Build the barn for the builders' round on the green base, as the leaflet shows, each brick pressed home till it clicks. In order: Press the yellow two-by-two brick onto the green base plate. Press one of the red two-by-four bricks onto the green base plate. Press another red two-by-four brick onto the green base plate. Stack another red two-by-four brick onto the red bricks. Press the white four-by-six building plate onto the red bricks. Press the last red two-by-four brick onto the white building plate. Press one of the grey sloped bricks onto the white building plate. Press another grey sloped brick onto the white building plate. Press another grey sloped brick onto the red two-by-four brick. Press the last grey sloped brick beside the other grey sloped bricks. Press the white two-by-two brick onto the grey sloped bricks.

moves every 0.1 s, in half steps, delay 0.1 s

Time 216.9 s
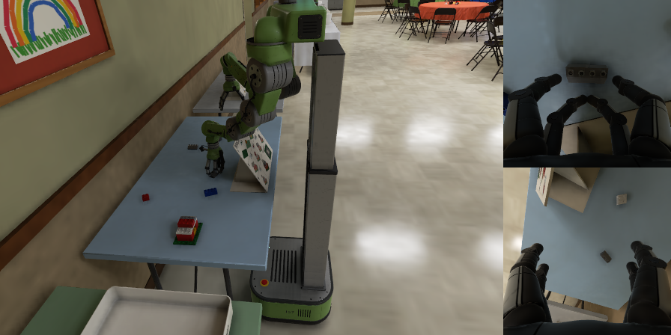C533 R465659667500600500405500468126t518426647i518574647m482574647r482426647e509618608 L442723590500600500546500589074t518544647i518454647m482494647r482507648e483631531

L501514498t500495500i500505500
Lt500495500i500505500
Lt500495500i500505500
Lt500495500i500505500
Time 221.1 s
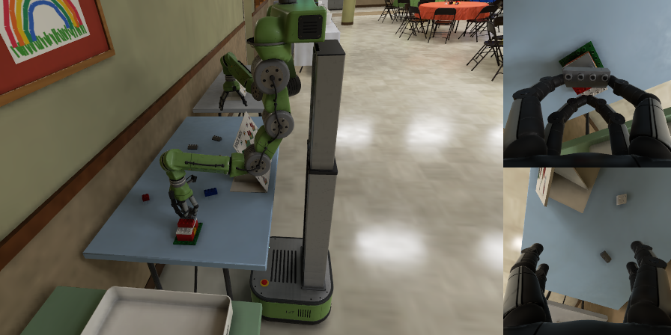C533 R465659667500600500405500468126t518426647i518574647m482574647r482426647e509618608 L421700479500600500584500447057t518535646i518462646m482495647r482505647e499645487

L491514434499440502500
L494522459499456502500
L499526482498470499500
L502518494498484499500
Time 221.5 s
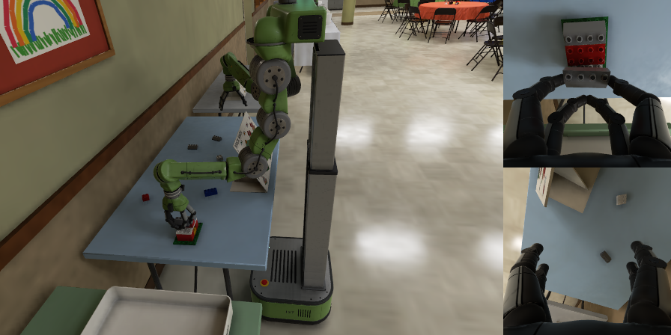C533 R465659667500600500405500468126t518426647i518574647m482574647r482426647e509618608 L419704467500600501599500485057t518535646i518462646m482495647r482505647e495645484

L500504500499496502500
L502500501
hold
hold
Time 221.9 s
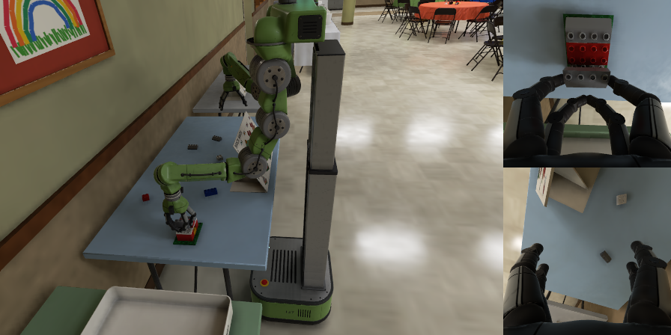C533 R465659667500600500405500468126t518426647i518574647m482574647r482426647e509618608 L419706467500600500599500489057t518535646i518462646m482495647r482505647e494646484

hold
hold
L502500501
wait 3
L502504497
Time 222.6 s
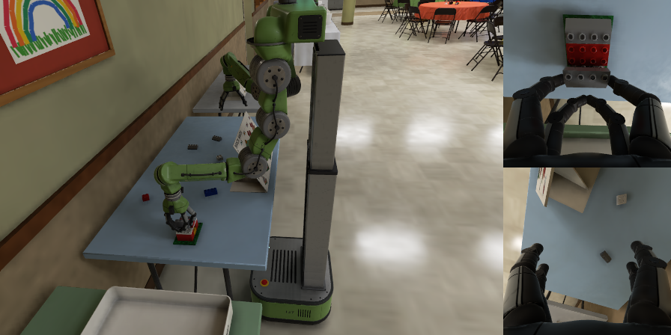C533 R465659667500600500405500468126t518426647i518574647m482574647r482426647e509618608 L419706467500600500599500489057t518535646i518462646m482495647r482505647e495646484

L504508495
L502514497
L501518498
L502518501
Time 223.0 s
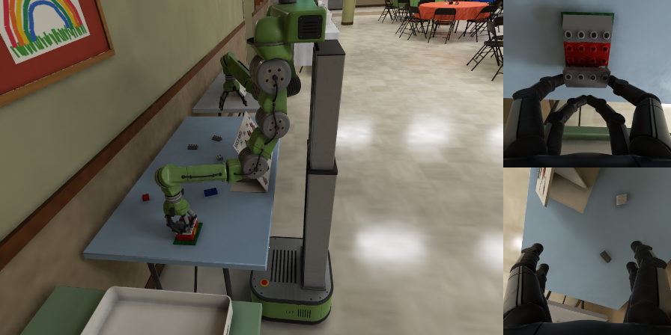C533 R465659667500600500405500468126t518426647i518574647m482574647r482426647e509618608 L419709467500600500599500489057t518535646i518462646m482495647r482505647e495646484

L503514502
L503510502
L502508501
L501508498
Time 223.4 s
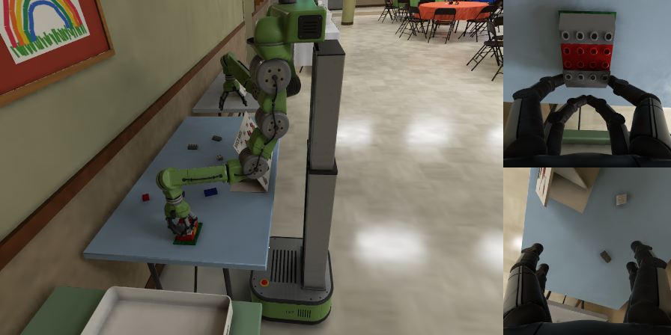C533 R465659667500600500405500468126t518426647i518574647m482574647r482426647e509618608 L420712467500600500599500489057t518535646i518462646m482495647r482505647e495646484

L501510498
L504516498
L506522499500498500500
L508528499
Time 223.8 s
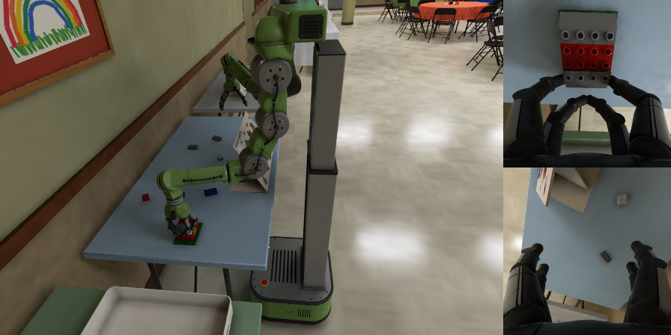C533 R465659667500600500405500468126t518426647i518574647m482574647r482426647e509618608 L419713467499600500599501489057t518535646i518462646m482495647r482505647e495646484

L510532500
L510528500
L508526499
L506514499
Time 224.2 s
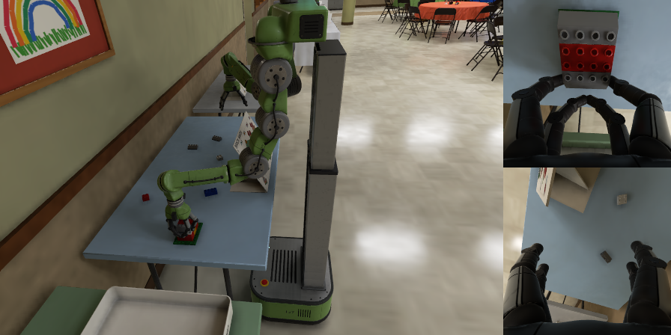C533 R465659667500600500405500468126t518426647i518574647m482574647r482426647e509618608 L420714467499600501599501490057t518535645i518462645m482495647r482505647e495646484

L503502500
L501502498
hold
L504502498
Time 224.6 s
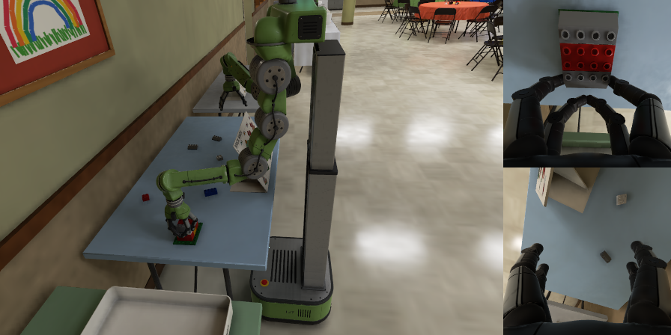C533 R465659667500600500405500468126t518426647i518574647m482574647r482426647e509618608 L419713467500600501599500490057t518535646i518462645m482495647r482505647e495646484

hold
Lt500496499i500514498m500516491r500483490
Lt500517500i500486500m500497500r500503500
Lt500523499
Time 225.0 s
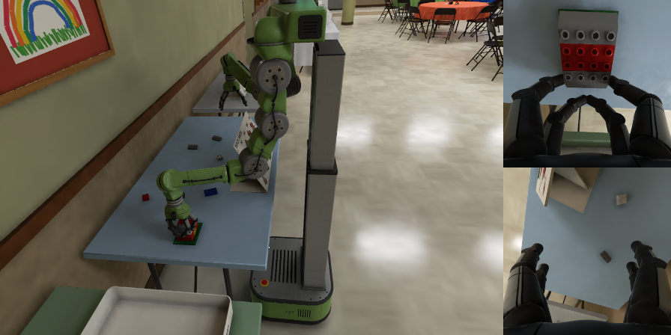C533 R465659667500600500405500468126t518426647i518574647m482574647r482426647e509618608 L419713467500600500600500490059t518537646i518462646m482494647r482505647e495646484

Lt500523498i500486500
Lt500502500i500496500
Lt500491502i500503501
Lt500488502
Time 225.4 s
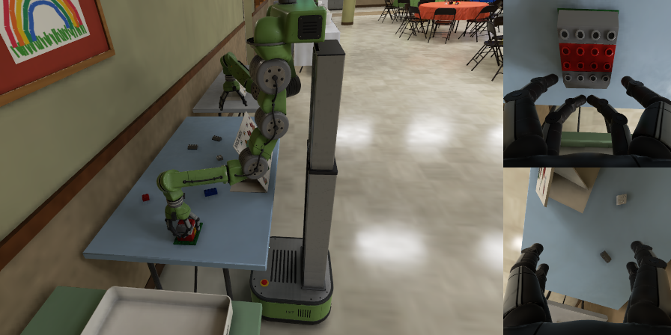C533 R465659667500600500405500468126t518426647i518574647m482574647r482426647e509618608 L420714467500600500600500490090t518555645i518449646m482492647r482508647e495646484

Li500504501
Li500502500
hold
hold
L503478500
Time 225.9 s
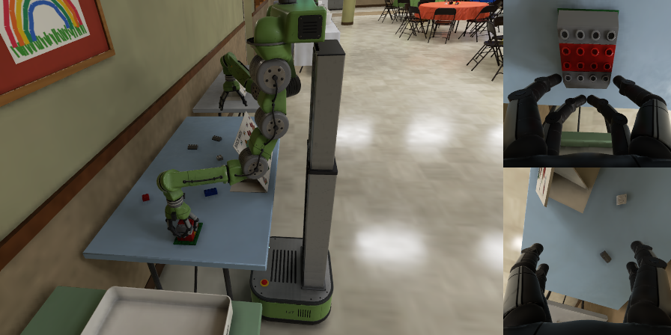C533 R465659667500600500405500468126t518426647i518574647m482574647r482426647e509618608 L420714467500600500600500490076t518546647i518454646m482492647r482508647e495646484

L502456497
L508442486500492500500
L518434474500482500500
L529428454500470500500
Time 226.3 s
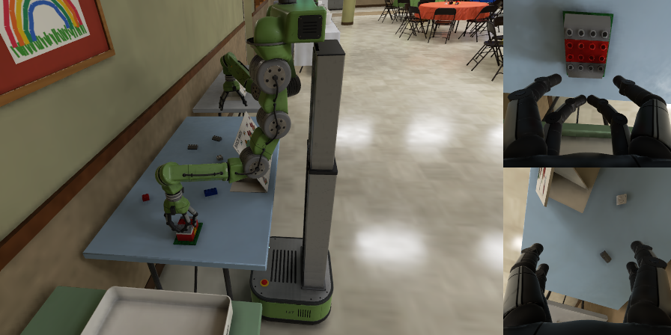C533 R465659667500600500405500468126t518426647i518574647m482574647r482426647e509618608 L421704465499600500600501494076t518546647i518454646m482492647r482508647e496646484

L537430438500460497500
L542438428500454497500
L546446424501452498500
L546450424501452498500
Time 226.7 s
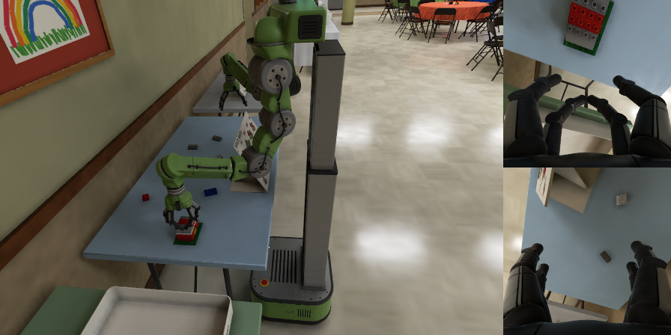C533 R465659667500600500405500468126t518426647i518574647m482574647r482426647e509618608 L429689452499600500597501525076t518546647i518454646m482492647r482508647e498644483

L543454427500456497500
L538460436500464497500
L534468445500472497500
L527472453498480499500
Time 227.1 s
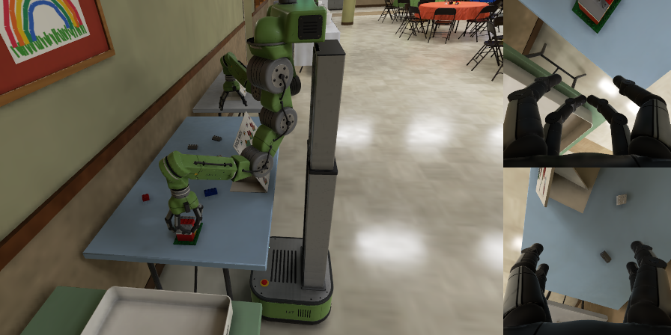C533 R465659667500600500405500468126t518426647i518574647m482574647r482426647e509618608 L437680437499600501585500552076t518546647i518454646m482492647r482508647e498641479

L522476463498486499500
L512488482
L505496494500498500500
L503500500
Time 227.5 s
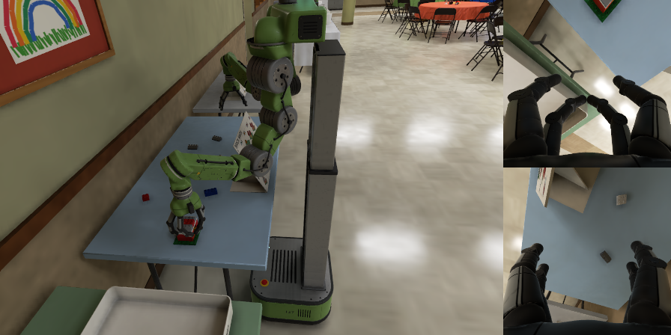C533 R465659667500600500405500468126t518426647i518574647m482574647r482426647e509618608 L441676431500600500580500559076t518546647i518454646m482492647r482508647e498639476

hold
hold
hold
B503499505
B512495518
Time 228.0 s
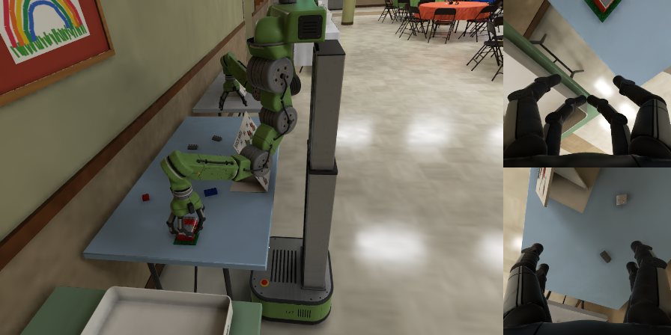C533 R465659667500600500405500468126t518426647i518574647m482574647r482426647e509618608 L441676431500600500580500560076t518546647i518454646m482492647r482508647e498639476

B523489536
B533485551
B538484558
B538484557
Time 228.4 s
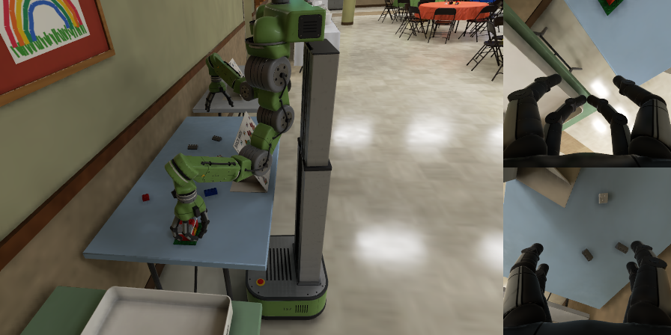C533 R440659663499600500410499457126t518426647i518574647m482574647r482426647e493618610 L445676425499600500572500569076t518546647i518454646m482492647r482508647e495639478

B533486549
B523490536
B511496518
hold
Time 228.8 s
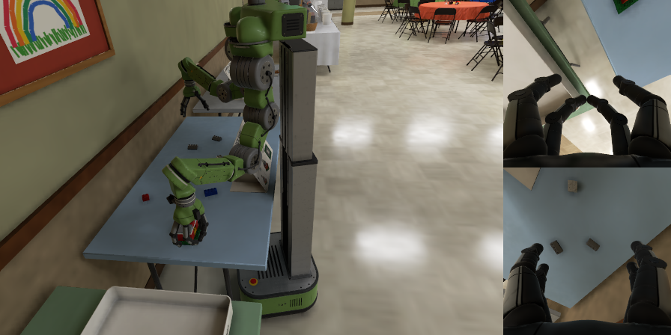C533 R409660656501600500416501445126t518426647i518574647m482574647r482426647e469618610 L445676421500600500563500578076t518546647i518454646m482492647r482508647e491639479

hold
hold
hold
hold
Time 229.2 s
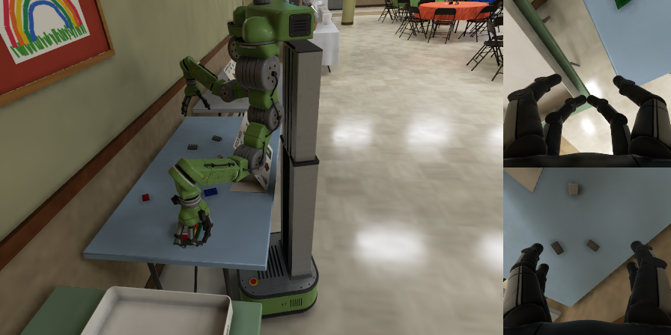C533 R412658655499600500416500445126t518426647i518574647m482574647r482426647e469618609 L449676420499600500563500578076t518546647i518454646m482492647r482508647e491639479

hold
hold
hold
hold
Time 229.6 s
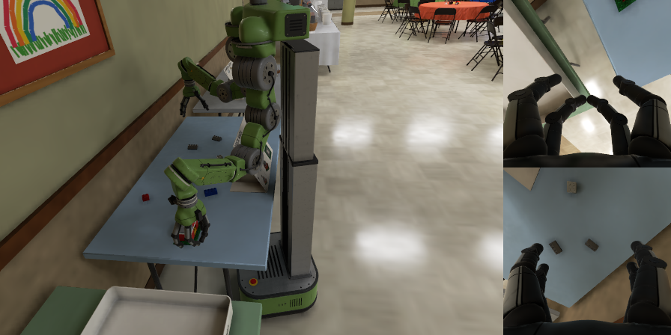C533 R410659655500600500416500445126t518426647i518574647m482574647r482426647e468618609 L446676421500600500563500578076t518546647i518454646m482492647r482508647e490639479

R510516510500488500500t500502500i500499500m500499500r500501500
R513538526500474500500t500507500i500493500m500493500r500507500
R516554538500458500500t500512500i500488500m500488500r500512500
R519564543500444500500t500511500i500489500m500489500r500511500
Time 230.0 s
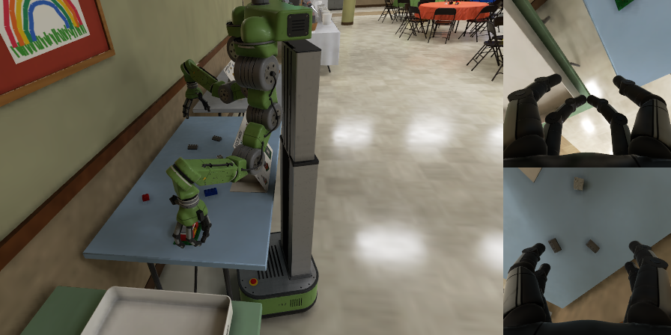C533 R412665659500600500425500434121t518431647i518569647m482569647r482431647e468620610 L447676420499600500563500578076t518546647i518454646m482492647r482508647e490639479

R522570546502434501500t500508499i500489499m500489499r500510499
R525568548502428501500t500505500i500489500m500489500r500511500
R527568547502424501500t500505500i500489500m500489500r500511500
R523566544502424501500t500506500i500488500m500488500r500512500
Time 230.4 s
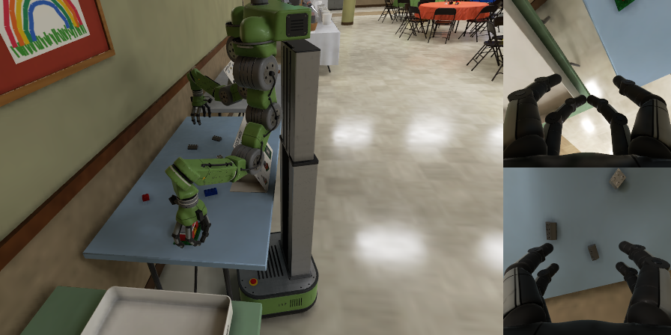C533 R417680669501600499467500406096t518442647i518554647m482554647r482446647e469624613 L447676421500600500563500578076t518546647i518454646m482492647r482508647e490639479

R522564543502424501500t500507500i500489500m500489500r500511500
R522564543503424502500t500508500i500488500m500488500r500512500
R522564543503426502500t500509500i500488500m500488500r500512500
R523564544502426501500t500509500i500488500m500488500r500512500
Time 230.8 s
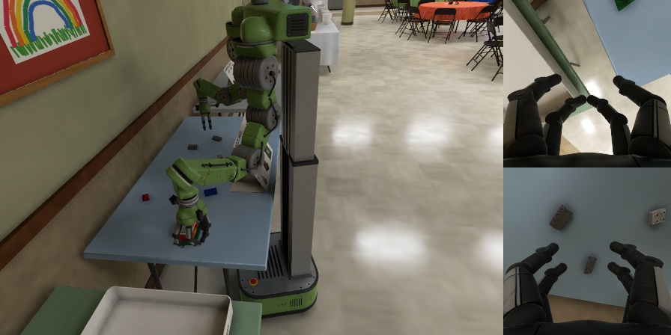C533 R421695679500600499524499403073t518452647i518540647m482540647r482460647e469627618 L447676421500600500563500578076t518546647i518454646m482492647r482508647e490639479

R525566546502428501500t500509500i500495500m500495500r500505500
R523568544502432501500t500510500i500496500m500496500r500505500
R520560539502444501500t500508500i500499500m500499500r500501500
R516550531503458502500t500505499i500488498m500488498r500512498
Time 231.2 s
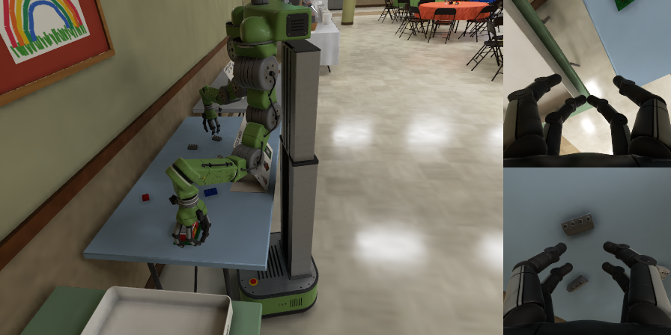C533 R426710688500600499569499428052t518464647i518532647m482532647r482468647e467628626 L447676421500600500563500578076t518546647i518454646m482492647r482508647e490639479

R512540520503470502500t500502500i500498500m500498500r500501500
R508530512502480501500t500503499i500497499m500497499r500503499 L501500498
R505514507503490500500t500503501i500504501m500504501r500496501
Rt500503500
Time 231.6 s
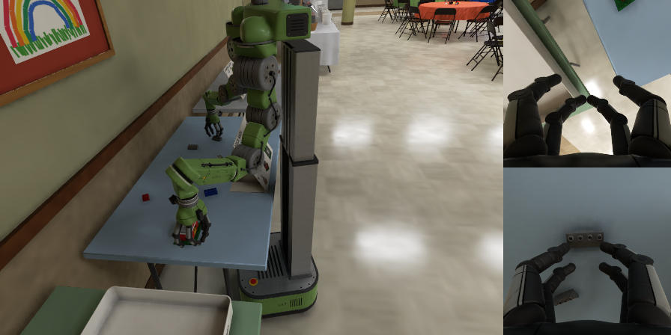C533 R428718693500600499583500444043t518468646i518527646m482527646r482473646e465628632 L447676421500600500563500578076t518546647i518454646m482492647r482508647e490639479

R501498498
Rr500499500
hold
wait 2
R504498498
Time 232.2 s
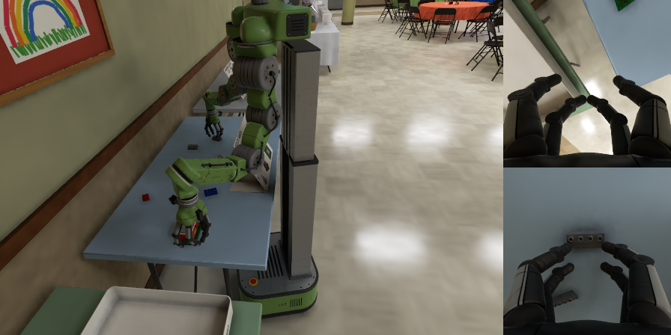C533 R428718693500600500583500444043t518470646i518529647m482529647r482470647e465628631 L447676421500600500563500578076t518546647i518454646m482492647r482508647e490639479

hold
hold
hold
Rt500480500i500513500m500493501r500507501
Ri500513501m500494502r500506502
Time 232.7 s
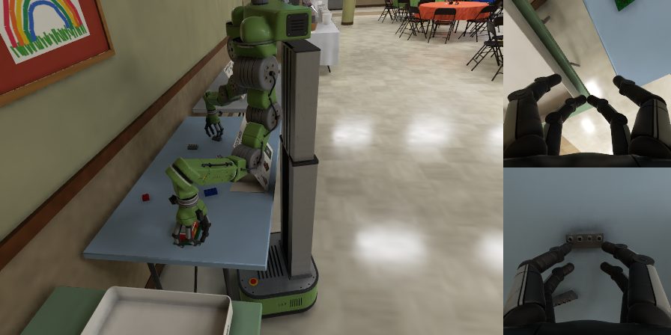C533 R428718693500600500583500444044t518470646i518530647m482529647r482470647e466628631 L447676421500600500563500578076t518546647i518454646m482492647r482508647e490639479

Rt500485500i500513501m500494502r500506502
Ri500511499m500492500r500508500
Rm500490499r500509499
Rm500490499r500510499
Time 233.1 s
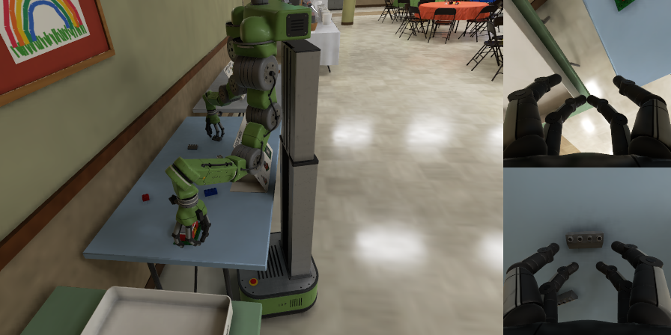C533 R428718693500600500583500444079t518451647i518546647m482521649r482479648e466628631 L447676421500600500563500578076t518546647i518454646m482492647r482508647e490639479

Rm500490499r500509499
Rm500492499r500508499
Rm500495499
Rr500503499
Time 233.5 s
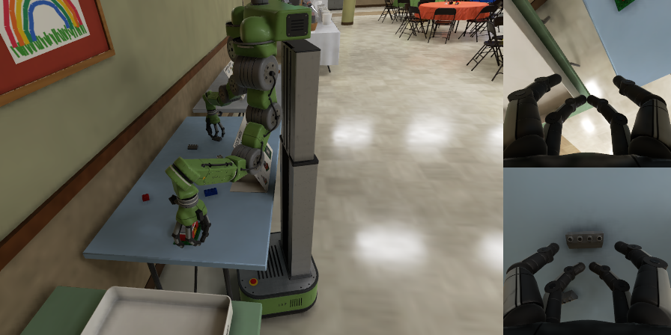C533 R428718693500600500583500444082t518451647i518549647m482509647r482490647e466628631 L447676421500600500563500578076t518546647i518454646m482492647r482508647e490639479

hold
hold
R497514500500498500500t500506500i500495500m500496499r500505500
R494528501
R496530502t500506500i500495500
